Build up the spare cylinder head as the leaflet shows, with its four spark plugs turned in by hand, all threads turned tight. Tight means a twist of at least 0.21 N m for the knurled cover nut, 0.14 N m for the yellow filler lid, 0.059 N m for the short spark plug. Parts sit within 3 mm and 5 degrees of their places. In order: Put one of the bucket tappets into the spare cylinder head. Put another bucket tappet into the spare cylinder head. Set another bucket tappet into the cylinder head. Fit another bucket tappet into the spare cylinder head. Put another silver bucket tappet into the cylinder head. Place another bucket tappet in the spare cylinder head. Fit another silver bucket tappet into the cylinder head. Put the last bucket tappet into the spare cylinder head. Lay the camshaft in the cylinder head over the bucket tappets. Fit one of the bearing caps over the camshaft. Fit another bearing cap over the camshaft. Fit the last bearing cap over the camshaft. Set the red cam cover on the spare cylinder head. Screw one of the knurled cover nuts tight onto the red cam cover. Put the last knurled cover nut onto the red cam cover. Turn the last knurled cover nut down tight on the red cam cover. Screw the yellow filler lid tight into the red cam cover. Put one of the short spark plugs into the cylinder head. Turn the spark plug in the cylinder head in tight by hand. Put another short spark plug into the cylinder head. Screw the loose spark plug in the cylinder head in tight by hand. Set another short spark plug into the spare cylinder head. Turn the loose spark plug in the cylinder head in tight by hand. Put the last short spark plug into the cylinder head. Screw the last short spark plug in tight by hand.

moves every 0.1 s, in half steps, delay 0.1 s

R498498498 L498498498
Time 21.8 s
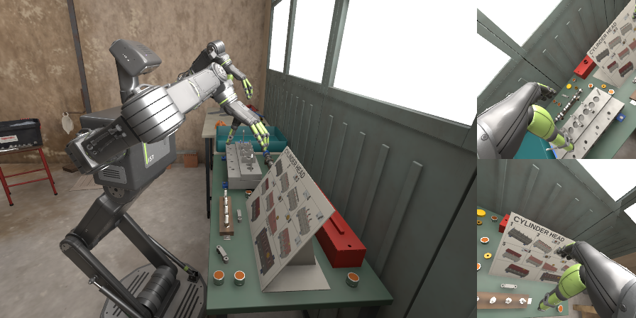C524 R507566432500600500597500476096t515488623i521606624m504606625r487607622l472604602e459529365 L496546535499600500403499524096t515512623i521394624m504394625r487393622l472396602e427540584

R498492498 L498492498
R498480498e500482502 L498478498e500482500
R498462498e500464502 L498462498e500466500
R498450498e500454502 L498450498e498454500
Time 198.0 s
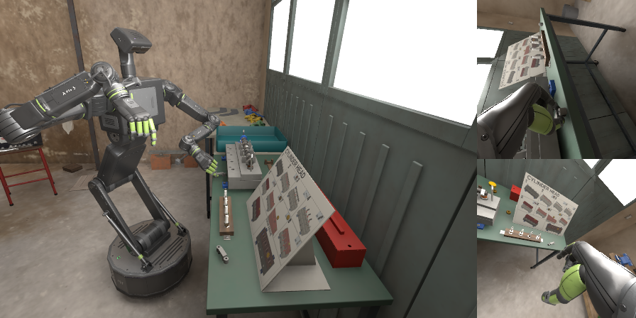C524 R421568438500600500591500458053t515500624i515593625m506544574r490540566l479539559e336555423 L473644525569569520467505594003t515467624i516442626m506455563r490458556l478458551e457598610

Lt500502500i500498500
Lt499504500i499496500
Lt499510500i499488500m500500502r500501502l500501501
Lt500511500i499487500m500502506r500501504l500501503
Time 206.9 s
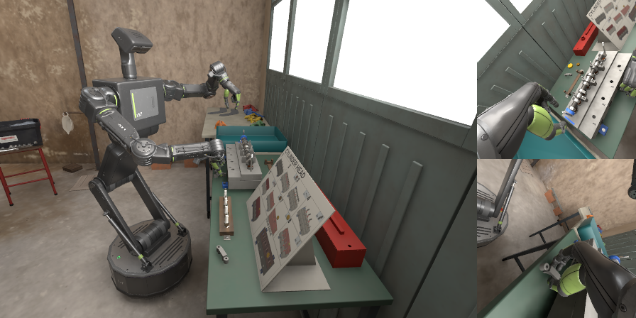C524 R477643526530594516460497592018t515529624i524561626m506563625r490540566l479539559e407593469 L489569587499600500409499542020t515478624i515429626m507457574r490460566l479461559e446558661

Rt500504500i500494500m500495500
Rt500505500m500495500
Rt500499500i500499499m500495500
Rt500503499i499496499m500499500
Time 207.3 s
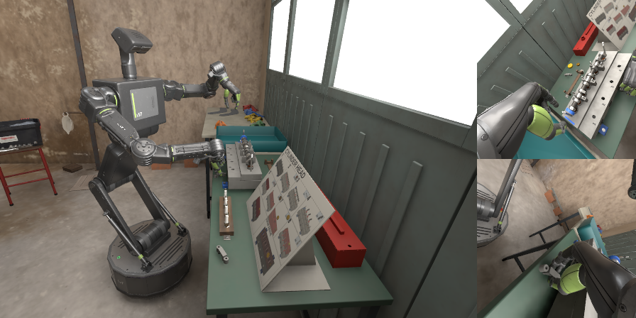C524 R477642526530594516460497592011t515531625i524557626m506558626r490540566l479539559e407593469 L489569587500600500409500542020t515478624i515429626m507457574r490460566l479461559e446558661

R498496498t501511497i499493498m500497498r500500499l500500499
R498488498t502519494i498490497m499495497r500500497l500500497
R496466499t503523492i497489495m499492495
R492442499m499491495r500500497
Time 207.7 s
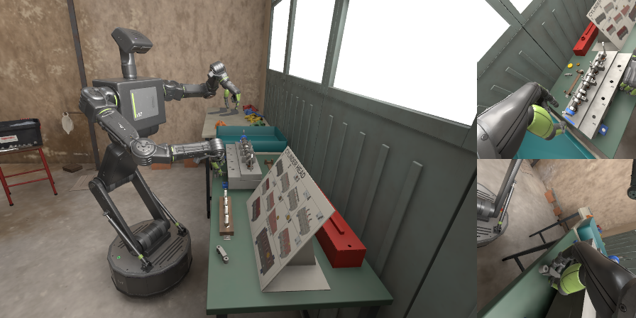C524 R477641526530594516460497592009t515532624i524555626m506557625r490540564l479539558e407592469 L489569587499600500409499542020t515478624i515429626m507457574r490460566l479461559e446558661

R482420503i497488496r500500497l501501498e504470473
R475408506500502500500i498488496l501501498
R468404505r500500497l501501498
R466406505500502500500i498487495r500501497l500501498
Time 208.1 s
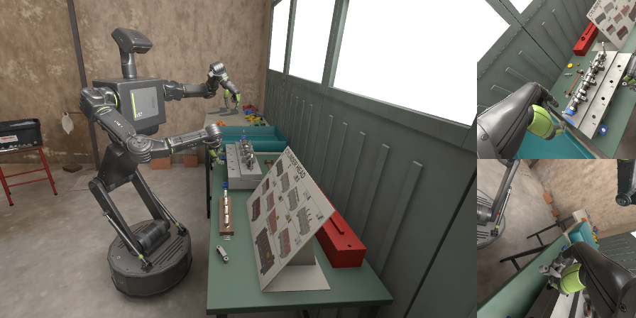C524 R475626527530594516461497592008t515533624i524556626m506557625r490540561l479540555e407587463 L489569587499600500409499542020t515478624i515429626m507457574r490460566l479461559e446558661

R467406507500502500500
R467406507i497488495r500501497l500500498
R467404507500502502500e508458483
R475410512500504500500r500501498l500501498e513456490 Le495494505
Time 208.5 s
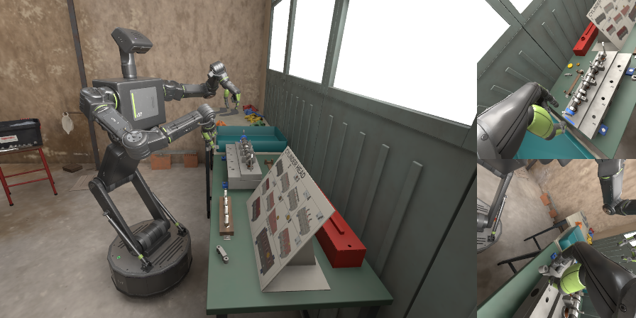C524 R467603529531594516462497593008t515532624i525555626m506557625r490541558l478541553e407580458 L489569587499600500409499542020t515478624i515429626m507457574r490460566l479461559e446558661

R506430529500506500500e529460520
R537454547500508500500e541468547
R546476554500512500500m499491496r500501499e540474551
R536492551502512500500e528486542
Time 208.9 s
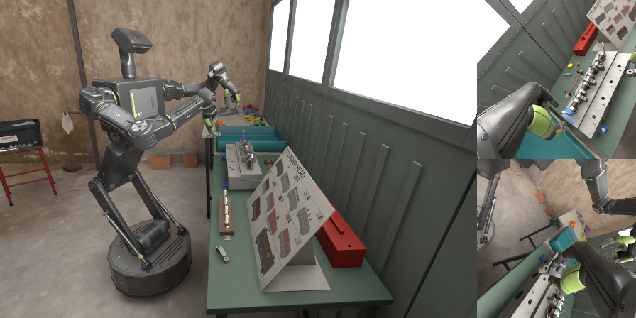C524 R471590536531594514467497594008t515532624i524555626m506557625r490542556l478542551e413572461 L489569587500600500409500542020t515478624i515429626m507457574r490460566l479461559e445557661

R516498530
hold
R497498496500502498500
R497498496
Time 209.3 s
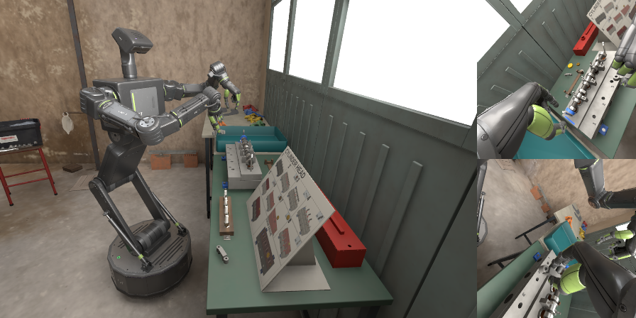C524 R474589542532594513472496596008t515532624i524555626m506557625r490542556l478542551e417570467 L489569587499600500409499542020t515478624i515429626m507457574r490460566l479461559e446557661

hold
hold
B506500500
B516499500
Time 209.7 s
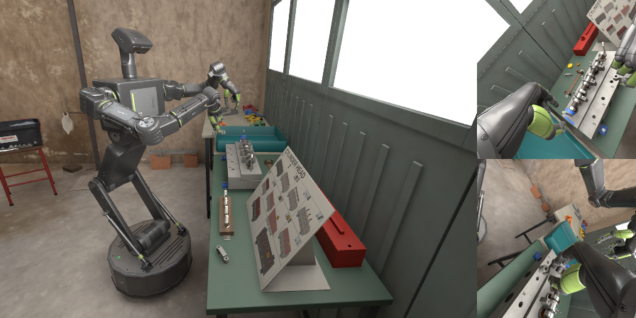C524 R475589542532594512472497596008t515532624i524555626m506557625r490542556l478542551e417570467 L489569587500600500409500542020t515478624i515429626m507457574r490460566l479461559e446557661

B528499500
B538498500
B546498501
B550498501
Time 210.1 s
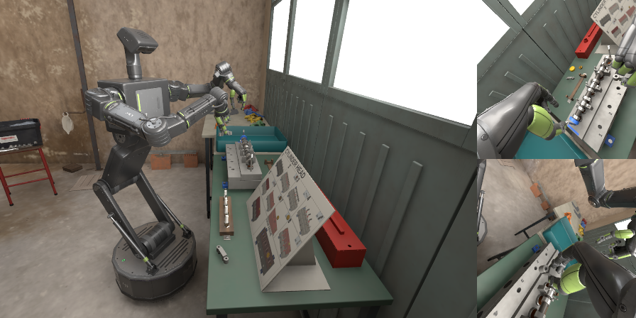C524 R486589536532594512472497596008t515532624i524555626m506557625r490542556l478542551e426570462 L500569581500600500409500542020t515478624i515429626m507457574r490460566l479461559e455557656

B550498500
B549498500
B544499501
B537499501
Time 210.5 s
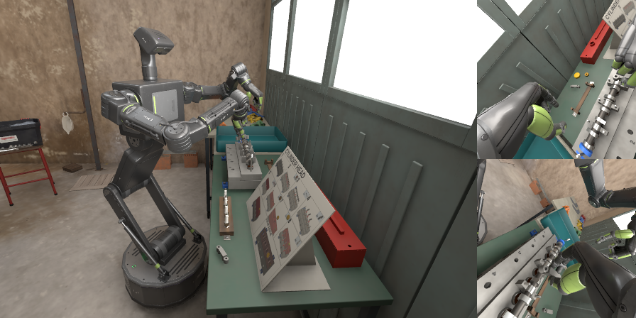C524 R506590525532594513472496596008t515532624i524555626m506557625r490542556l478542551e446570452 L521570571499600500409499542020t515478624i515429626m507457574r490460566l479461559e475557646

B528499500
B518499500
hold
hold
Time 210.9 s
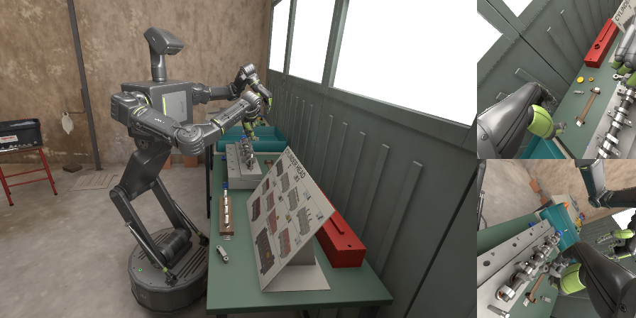C524 R516590521532594513472496596008t515532624i524555626m506557625r490542556l478542551e458570446 L531570566499600500409499542020t515478624i515429626m507457574r490460566l479461559e486557641

R493496505 B500500500
R493502523500506500500
R494512541500512500500
R489516562500516500500i497487495r500501500
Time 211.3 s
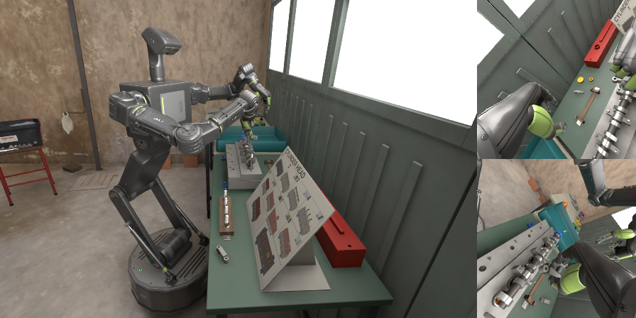C524 R514590525533594512475497597008t515532624i524555626m505557625r490542556l478542551e458570447 L529569567500600500409500541020t515478624i515429626m507457574r490460566l479461559e486557641

R481516579500518500500
R477522582500518500500
R479532570502516500500e510502529
R485536540502510500500e505492509
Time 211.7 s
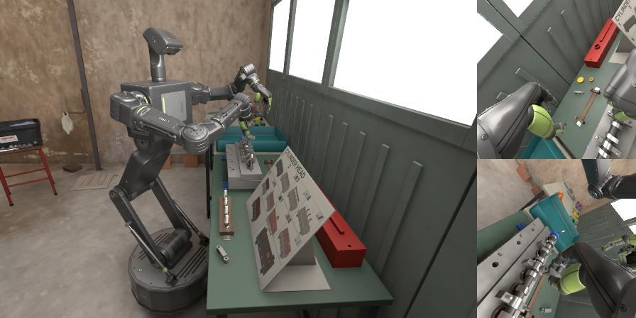C524 R512594539533594507486497599008t515532624i525555626m506557625r490543556l478542551e461572454 L530569566499600500409499542020t515478624i515429626m507457574r490460566l479461559e486557640

R494534513500504498500e502490498
R498520498e499494494
hold
R498498498
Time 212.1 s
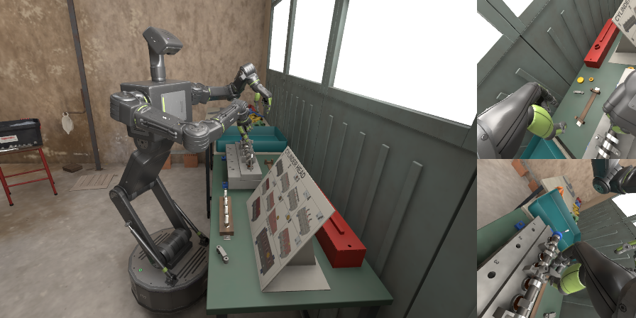C524 R511601544534594506491497600008t515532624i525555626m506557625r490543556l478542551e462570454 L530569566499600500409499542020t515478624i515429626m507457574r490460566l479461559e487557640

hold
hold
R498500500502504502500
R500502500503506504500e505490503
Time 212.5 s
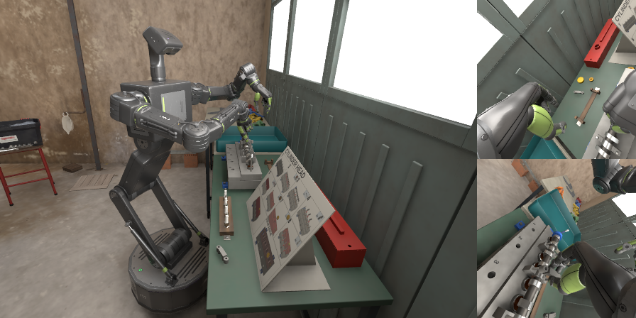C524 R511601544534594506491497600008t515532624i525555626m506557625r490543556l478542551e462570454 L530569567500600500409500542020t515478624i515429626m507457574r490460566l479461559e486557640

R500504502501508506500
R500504502501508506500e504482501
R501504504501506504500
R502502502500506502500i496486494e505484503
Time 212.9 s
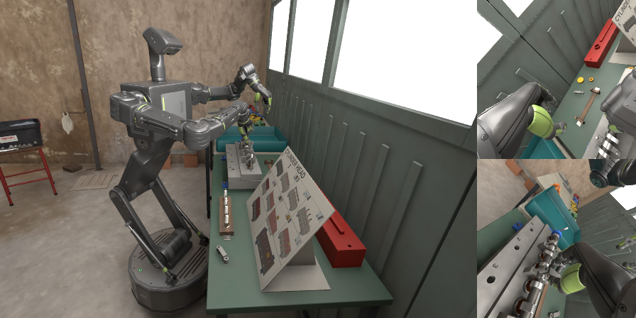C524 R512603545531595505497496600008t515532624i525555626m506557625r490543556l478542551e462568454 L530569566499600500409499542020t515478624i515429626m507457574r490460566l479461559e487557640

R498504500502504502500e504484501
R498504498e502490500
R496506499500500500500e500498500
R498506498
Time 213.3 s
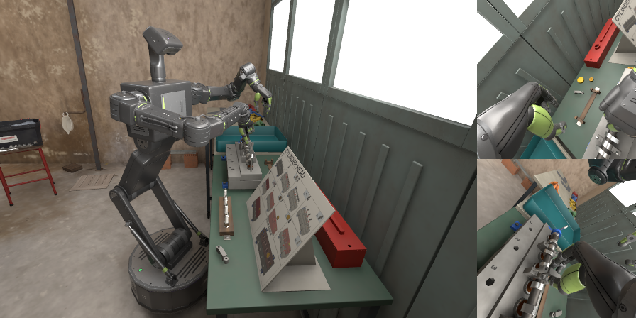C524 R512604545530595505499495600008t514532624i525555626m506557625r490543556l478542551e463565454 L530569566500600500409500542020t515478624i515429626m507457574r490460566l479461559e487557640

R498506498
R496506501
R498508500
R498506500
